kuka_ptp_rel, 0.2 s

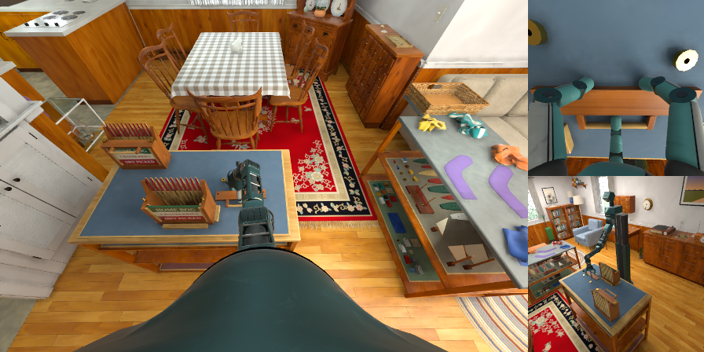R joints -7 36 47 37 -63 112, 589 126 884, 0 0 -100, -44 -90 0, 78, tips 0 -46 153, 41 24 152, -42 24 152. Torso joints 806. Base. Camera 103 1 1692, 59 1 -81, 1 -100 0

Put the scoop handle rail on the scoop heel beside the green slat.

PTP_REL {A1 -0.02, A2 -0.04, A3 0.11, A4 -0.03, A5 -0.03, A6 0.05}
GRIP(59.8)
SET_thumb({thumb_x 0.0, thumb_y 2.7, thumb_z 0.1})
SET_index({index_x -1.1, index_y -0.6, index_z 0.0})
